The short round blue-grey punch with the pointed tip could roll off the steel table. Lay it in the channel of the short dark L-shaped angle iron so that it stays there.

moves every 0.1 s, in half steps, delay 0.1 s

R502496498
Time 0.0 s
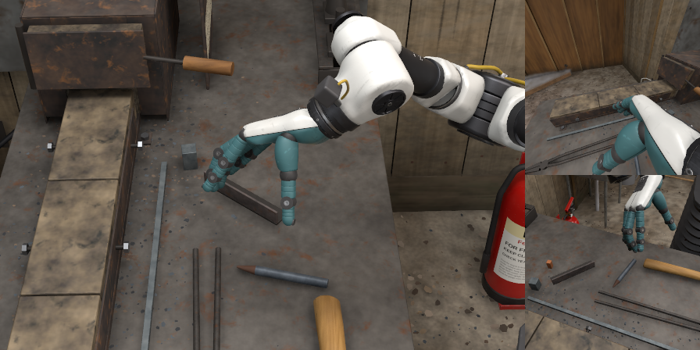C544 R493700451467579447414499552096t515488623i521606624m504606625r487607622l472604602e581708504

hold
Ri501500500r500489501l500498501
Ri502500500m501500500r500458494l502476507
Rm502500500r502436467l506446496
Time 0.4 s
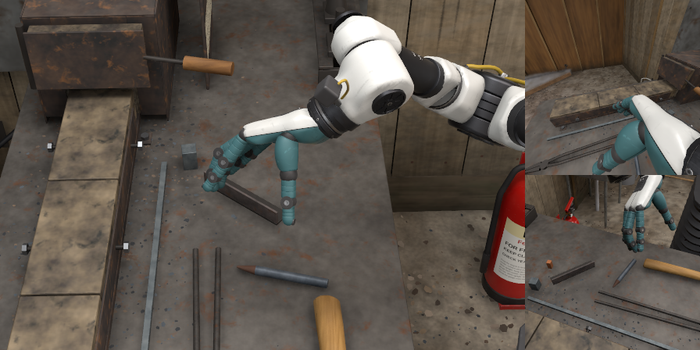C544 R493700451467579447414499552096t515488623i522605624m504606625r487600622l472603603e581708504

Rm502500500r503448447l507438468
Ri501500500r502475456l504461454
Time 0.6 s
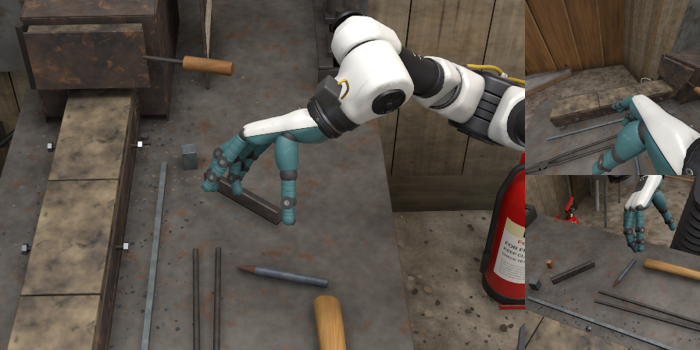C544 R493700451467579447414499552096t515488623i523605624m505606625r488551604l476564606e581708504

Rl502488462
hold
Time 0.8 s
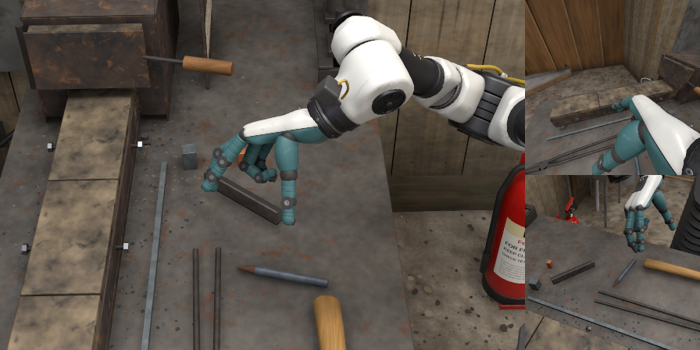C544 R493700451467579447414499552096t515488623i523605624m506606625r490539572l478538570e581708504

Rr500501495l501501494
R502504496l500500498
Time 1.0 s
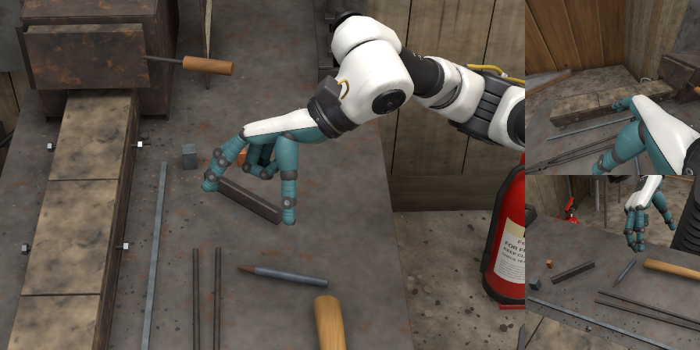C544 R493700451467579448414499552096t515488623i524605624m506606625r490539571l479539561e581708504

R500522496e505514506
R500540498e503528510
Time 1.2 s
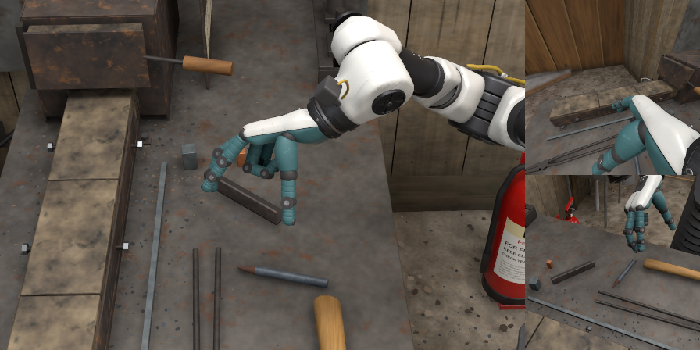C544 R493701450467579448414499552096t515488623i524605624m506606625r490540567l479539560e582709504

R500548498500500498500e501536516
R500538498500500500500e502528518
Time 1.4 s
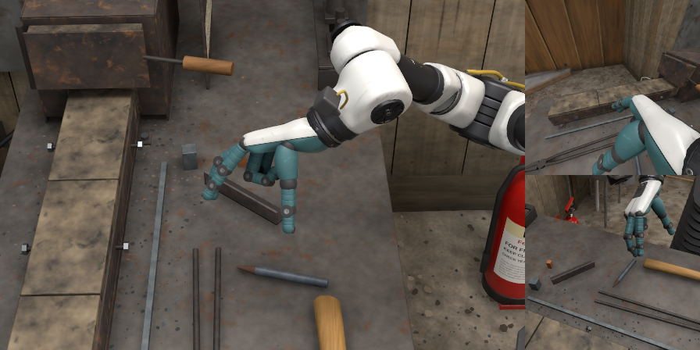C544 R493707451468579448414500552096t515488623i524605624m506606625r490540567l478539560e581713505

R502524498e501518516
R506506495500500502500e503504514
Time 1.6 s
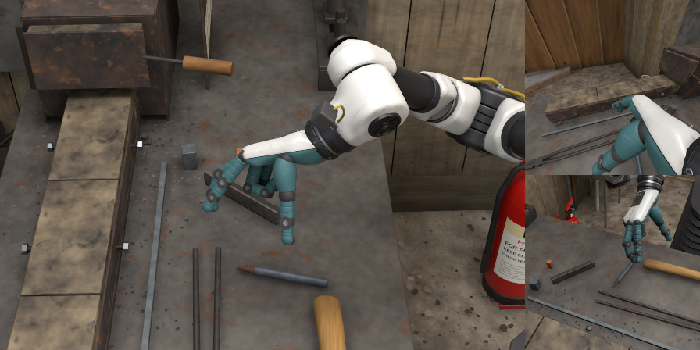C544 R493711451468579448415500552096t515488623i524605624m506606625r490540566l478539560e581716506

hold
R504492496
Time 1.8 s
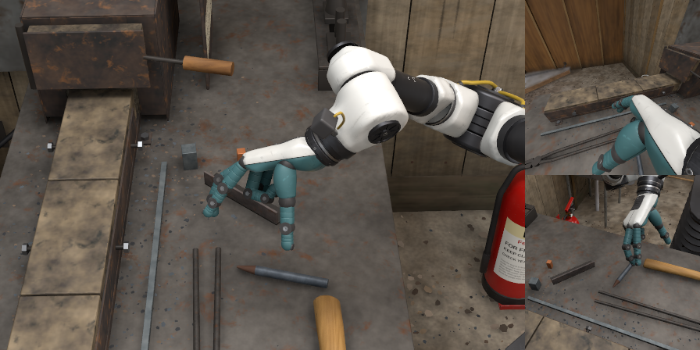C544 R493711451467579448415499552096t515488623i524605624m506606625r490540566l478539560e581716507

R502496498
hold
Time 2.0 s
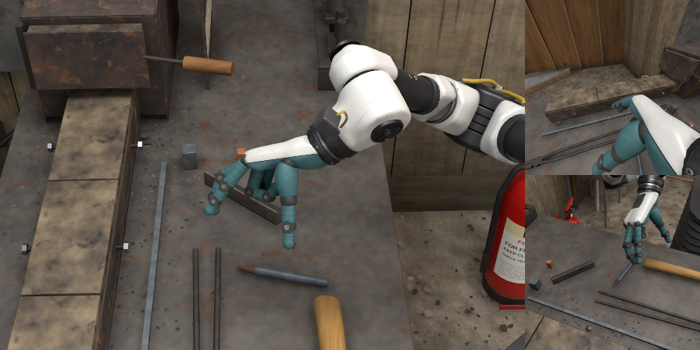C544 R493711450467579448415499552096t515488623i524605624m506606625r490540566l478539560e581716507

hold
R506506501491512495500t500510501i500486501m500489500
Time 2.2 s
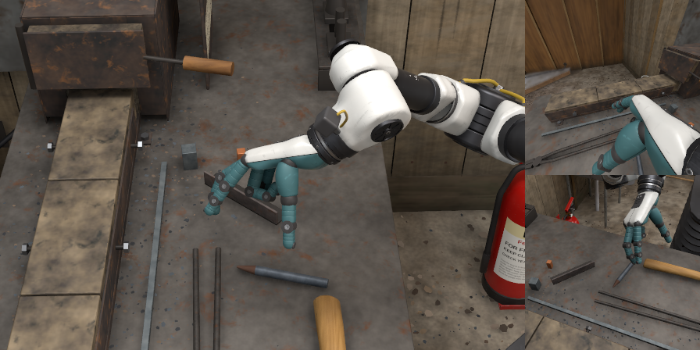C544 R493711451467579448415499552096t515488623i524605624m506606625r490540566l478539560e581716507

R513516507479526490500t500512501i500485501m500488500
R519526514470540485500t500513501i500487500m500488500
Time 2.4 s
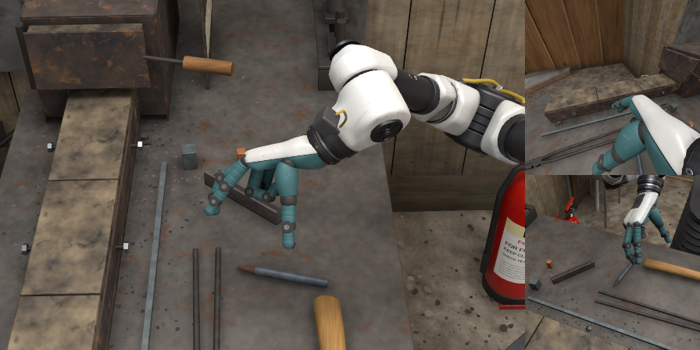C544 R494712451466577446418503556091t515493624i524597626m506601625r490540566l478539560e583715508

R524532520464548481500t500512500i500489500m500488500
R526534520462554479500t500513500i500488500m500488500
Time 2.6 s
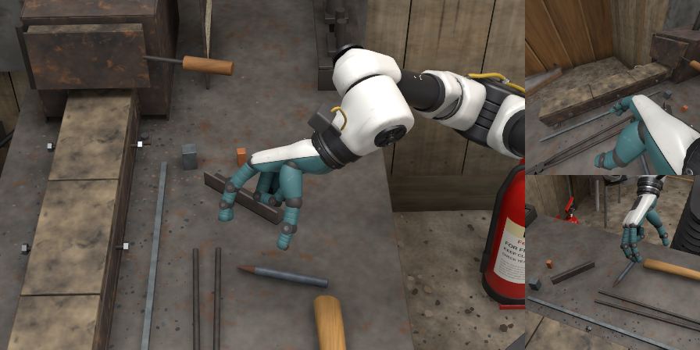C544 R495714452463574444424512564078t515499624i524591625m506595625r490540566l478539560e585713509

R524534520464556477500t500512500i500488500m500488500
R526536520464556477500t500512500i500488500m500488500
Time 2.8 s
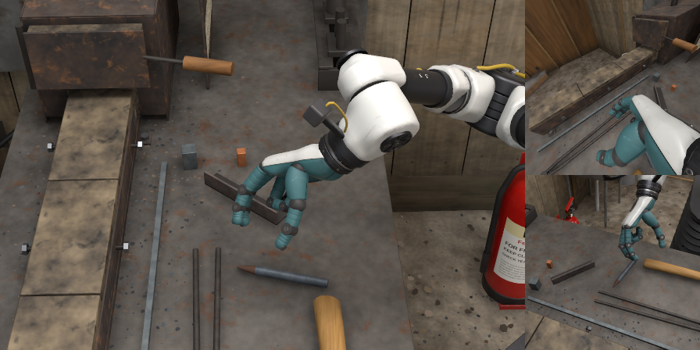C544 R498719455456568441443530577059t515509624i524581626m506585625r490540566l478539560e588710511

R526538518464556479500t500511500i500490500m500488500
R528538517464558481500t500510500i500495500m500489500
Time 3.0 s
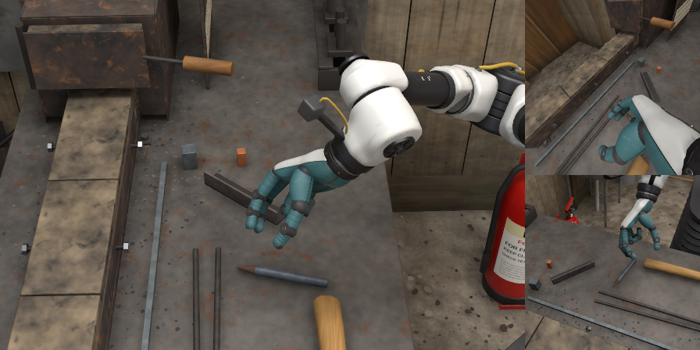C544 R500723457449564442462544581046t515515624i524575626m506578625r490540566l478539560e591709512

R526536518466558481500t500504500i500496500m500495500
R524534518466558479500t500503500m500497500
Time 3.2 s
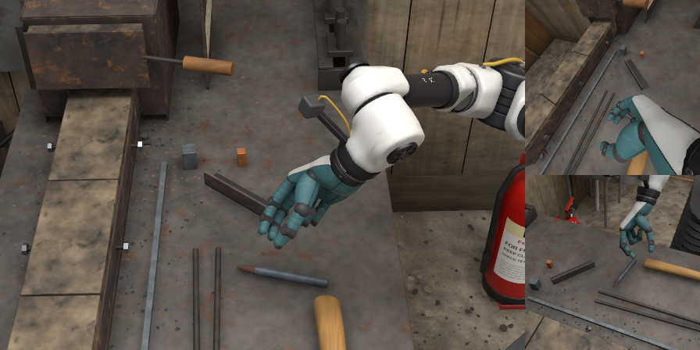C544 R502726459444561444477554581036t515520624i524571626m506573625r490540566l478539560e591708513

R524532516466558479500t500501500
R521528512466558481500t500508499i500496499m500495499r500500498l501500499
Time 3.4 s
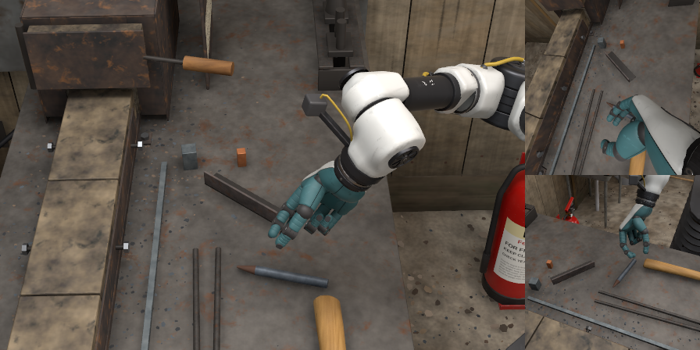C544 R504731462435558451503567575032t515522624i524569626m506570625r490540566l478539560e592709513

R521526510466558481500t500503499i500499499m500498499r500500499l501500500
R519522508466558483500t500501500i500501500m501500500
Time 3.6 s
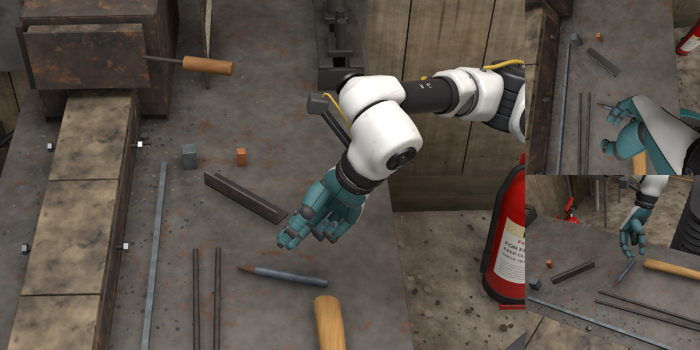C544 R506734464430557458523574563027t515526624i524567625m506568625r490540566l479539559e592711512

R517520508466558483500m500502501r500500501
R515518507464558483500t500498501
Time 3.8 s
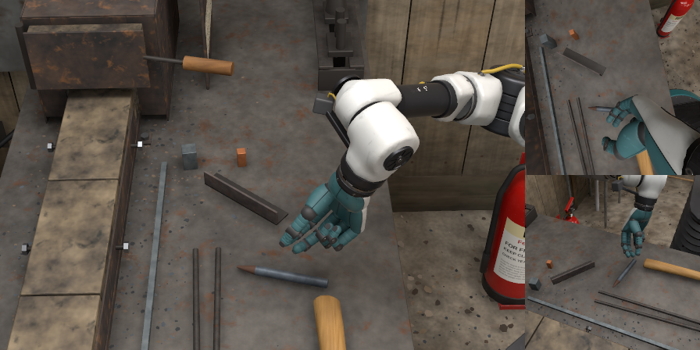C544 R508736465426557464535578552026t515526624i524568625m506568625r490540566l479539559e592711512

R513514505464558483500m500501500
R510510501464558483500
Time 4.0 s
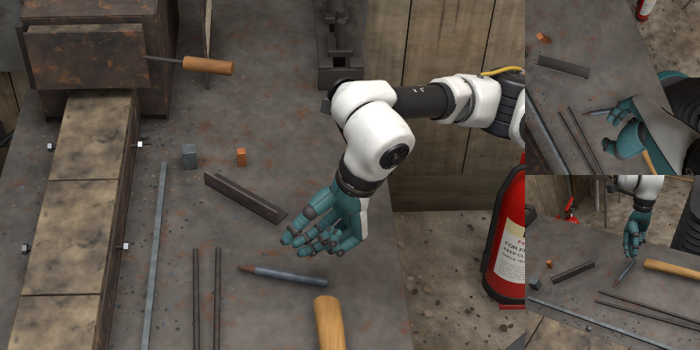C544 R509739466423558475552581528029t515525624i524569625m506569626r490540566l479539560e593713511

R508508499464558483500
R506506499464558481500
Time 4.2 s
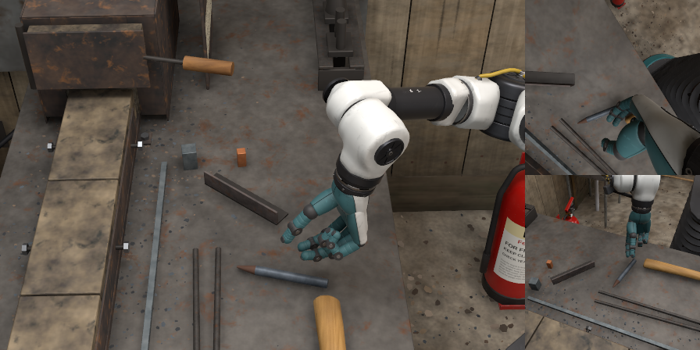C544 R510740467422560483560580506030t515524625i524569625m506569625r490540566l479539560e592714511

R504504500464558481500
R504502498464558483500
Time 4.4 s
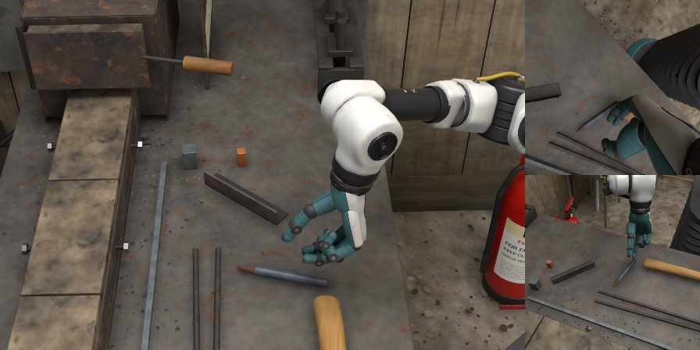C544 R511741468423564491564575483030t515524625i524569625m506570625r490540566l479539560e592716510

R502500496466558483500
R502498496466558481500
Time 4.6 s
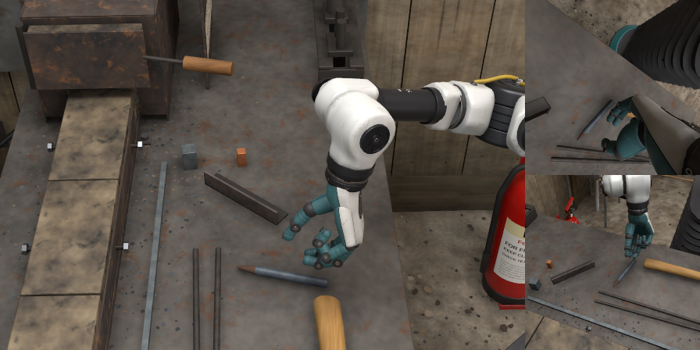C544 R511742468426567497564569466030t515524625i524569625m506570625r490540566l479539560e592715510

R500498496466558481500
R500498498468558481500
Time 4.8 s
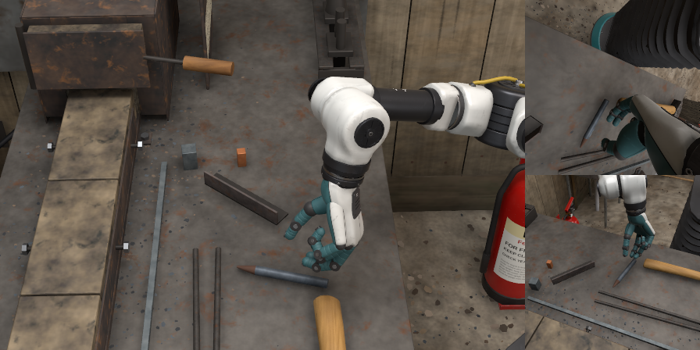C544 R511742468432573505557557440030t515524625i524569625m506570625r490540566l479539560e592716510

R500498498468558479500
R500496498468558479500
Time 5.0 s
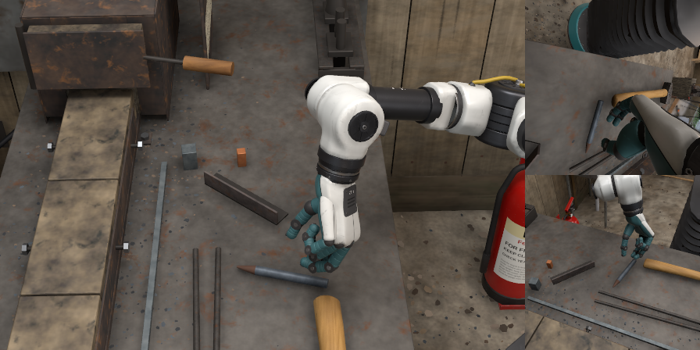C544 R511742468439579510546545424030t515524625i524569625m506570625r490540566l479539560e592716510

R500496498470558479500
R500496500470558477500
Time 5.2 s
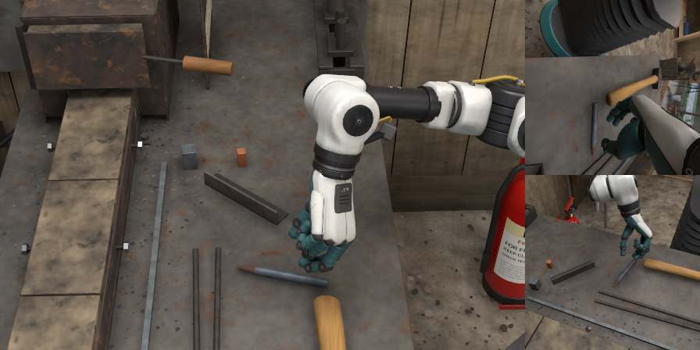C544 R512743468446583512536536414030t515524625i524569625m506570625r490540566l479539560e592716510

R500498498470558477500
R498498500472558477500
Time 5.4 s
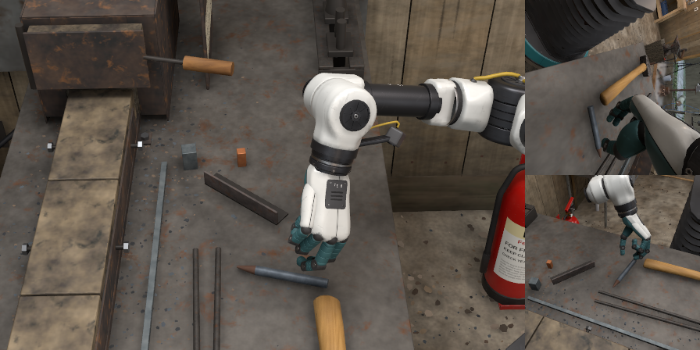C544 R512743468459590513515520403030t515524625i524569625m506570625r490540566l479539560e594714511

R496496500474556476500
R496496500478546480500
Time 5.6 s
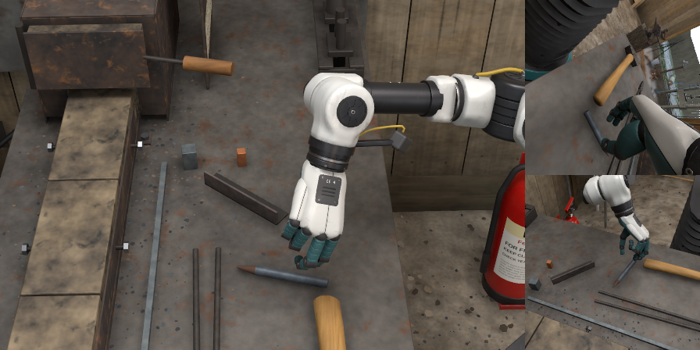C544 R512743469469594511496510401030t515524625i524569625m506570625r490540566l479539560e595713512

R498496498483534486500
R500496498491518491500
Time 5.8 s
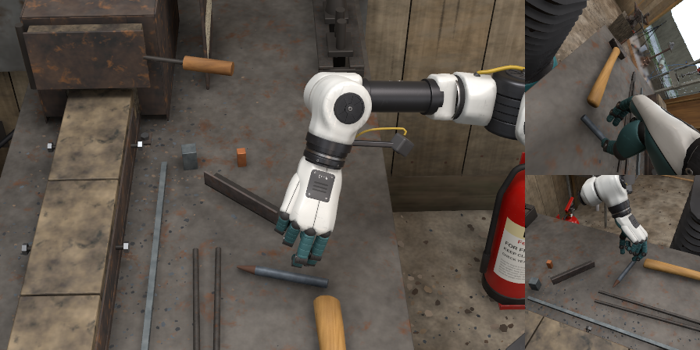C544 R512743469477597508481503402030t515524625i524569625m506570625r490540566l479539560e596712512

hold
hold
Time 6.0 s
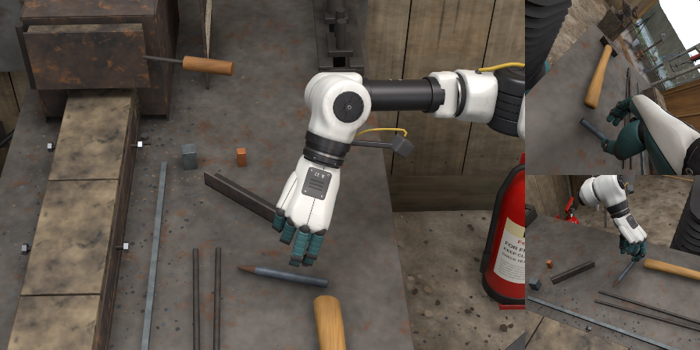C544 R512743469481598506475501403030t515524625i524569625m506570625r490540566l479539560e595712512

R502498498500500502500
hold
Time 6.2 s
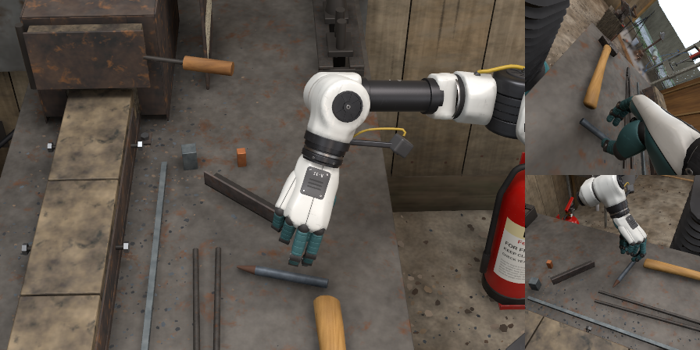C544 R512743469481598506475501403030t515524625i524569625m506570625r490540566l479539560e595712512

R502496498
hold
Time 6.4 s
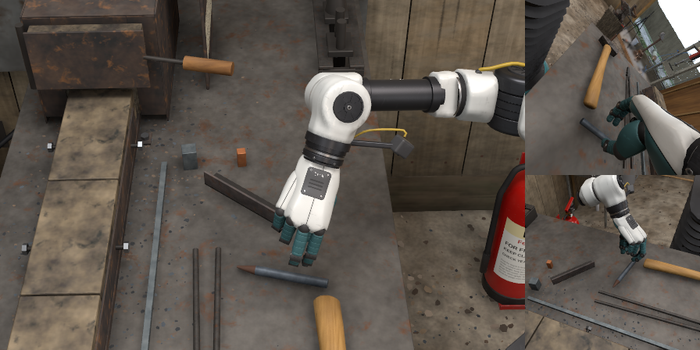C544 R512743469480598506475501403030t515524625i524569625m506570625r490540566l479539560e596711513

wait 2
R502494496
hold
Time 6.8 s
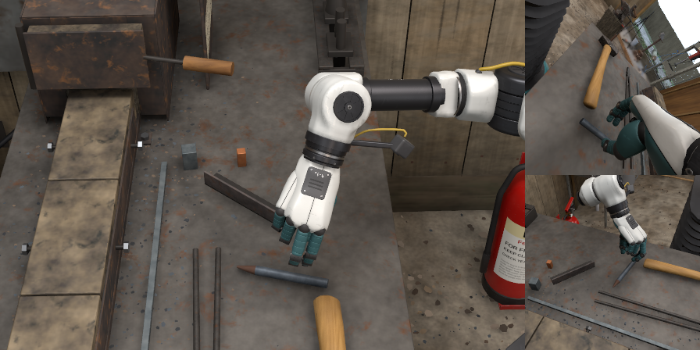C544 R512743469480598506475501403030t515524625i524569625m506570625r490540566l479539560e596711513

R502494496
hold
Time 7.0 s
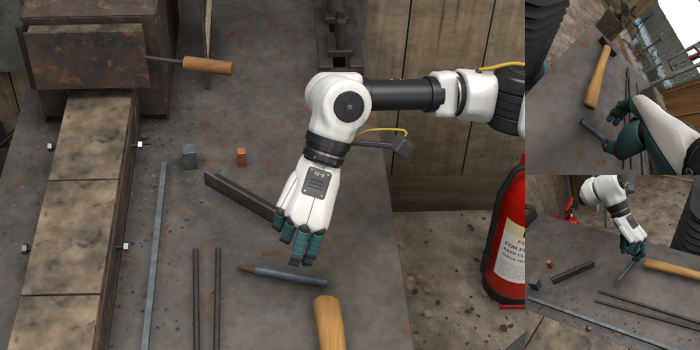C544 R512743468480598506475501403030t515524625i524569625m506570625r490540566l479539560e596711513

hold
hold
R492508499497500492500
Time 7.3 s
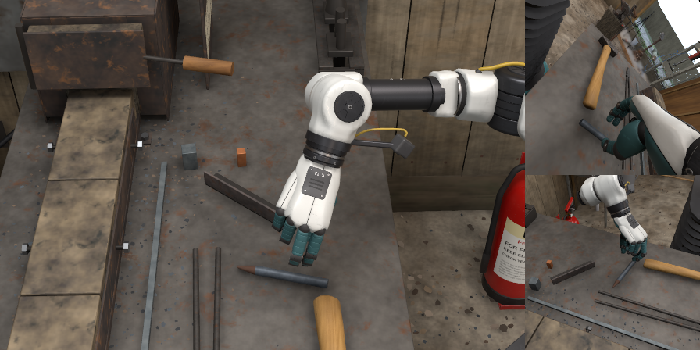C544 R512743468480598506475501403030t515524625i524569625m506570625r490540566l479539560e596711513

R482520500495500484500
R476534498494500480500
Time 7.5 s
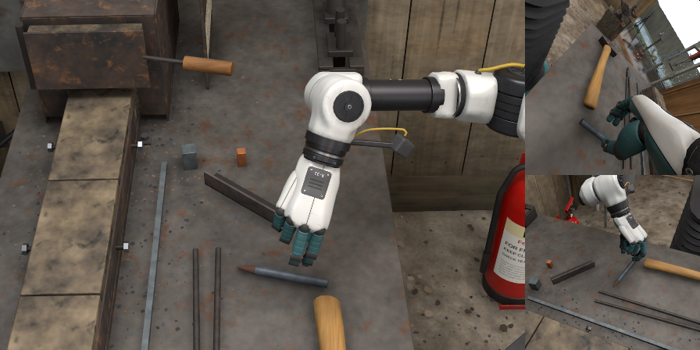C544 R511744468483598505475501403030t515524625i524569625m506570625r490540566l479539560e591720508

R476538498496500480500
R480536498496502480500
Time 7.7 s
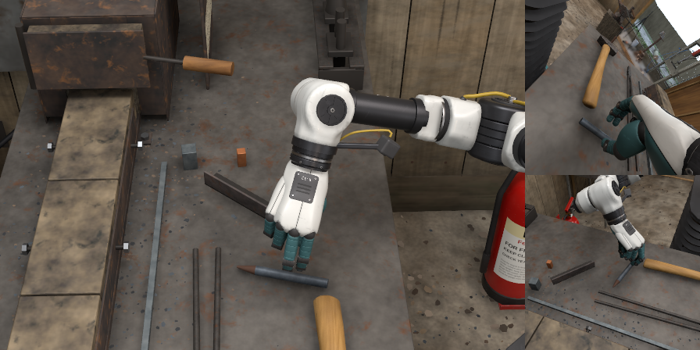C544 R509748469490599503475500403030t515524625i524569625m506570625r490540566l479539560e585727502

R484530498494502482500
R492528499497500490500
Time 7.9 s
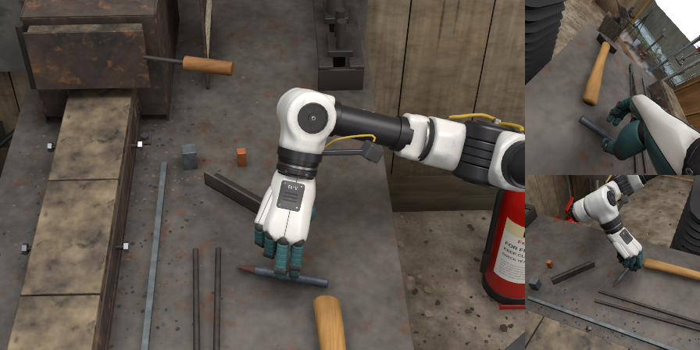C544 R507752468497600501475500403030t515524625i524569625m506570625r490540566l479539560e581731498

R498526498
R502520498
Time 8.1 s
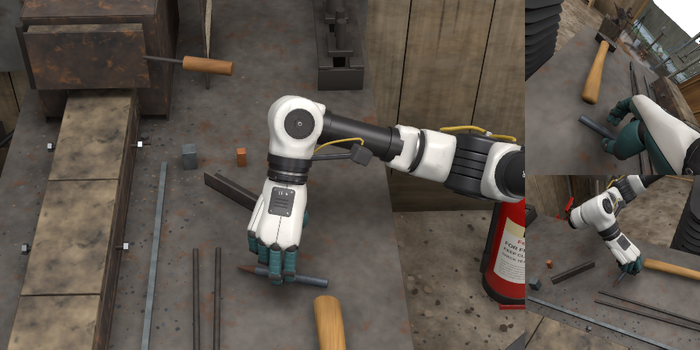C544 R506755468500600500475500403030t515524625i524569625m506570625r490540566l479539560e581733497

R502514498
R500508498500500500500
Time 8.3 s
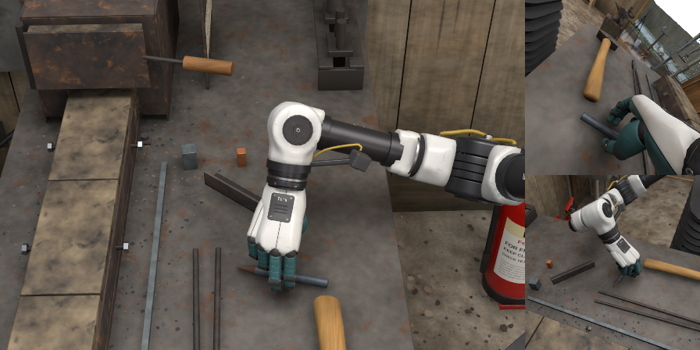C544 R506758468500600500475500403030t515524625i524569625m506570625r490540566l479539560e581733497

hold
hold
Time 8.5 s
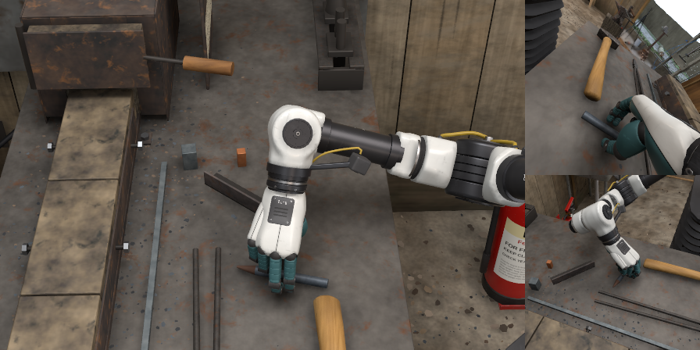C544 R506758468500600500475500403030t515524625i524569625m506570625r490540566l479539560e581734496

hold
R502502498
R502504498t499500499
hold
Rt499501499
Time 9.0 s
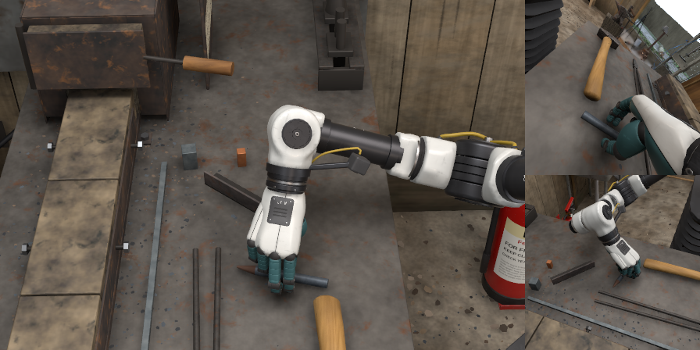C544 R506758468500600500475500403030t515523624i524569625m506569625r490540566l479539560e581734496

Rt499501500
hold
Rt500505500i500498500m500498500r500500499l500500499
Rt501511498i499495499m500495499r500500497l500500498
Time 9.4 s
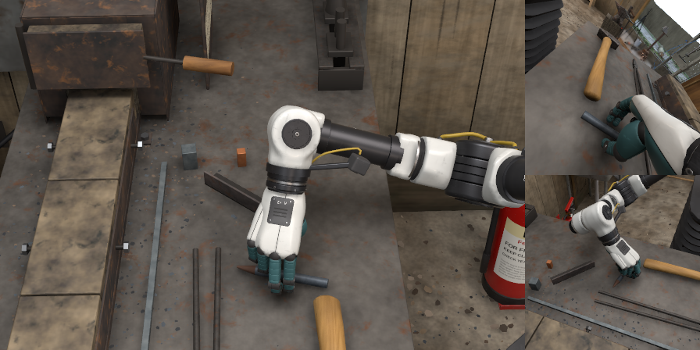C544 R506758468500600500475500403030t515524624i524569625m506569625r490540566l479539560e581734496

Rt502518495i499491498m499491497l500500497
Rt502521494i499490497m499490496r500500497
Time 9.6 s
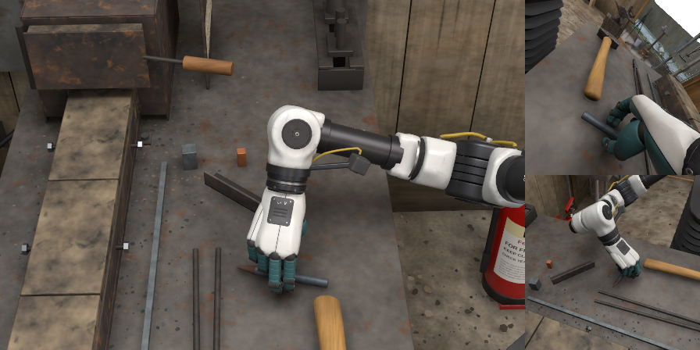C544 R506759468500600500475500403017t516532622i523565624m506564624r490540564l479539558e581734496

Ri499491498m500493498r500500497l501501497
Rm500494498r500500497
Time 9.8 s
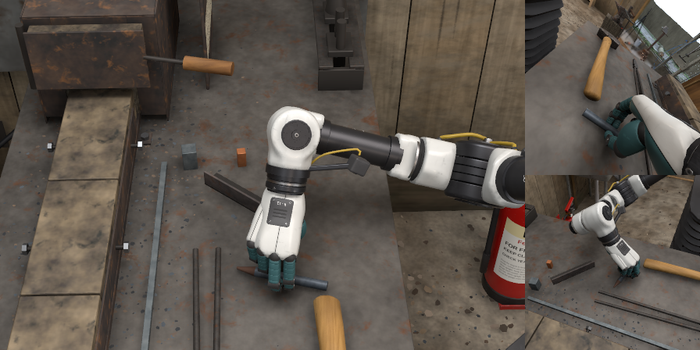C544 R505759468500600500475500403010t516537621i523563624m506562623r490540563l479539556e581734496

Ri499493499r500500497l501501498
Rt501511496i499492498m500493498r500500497l500500498
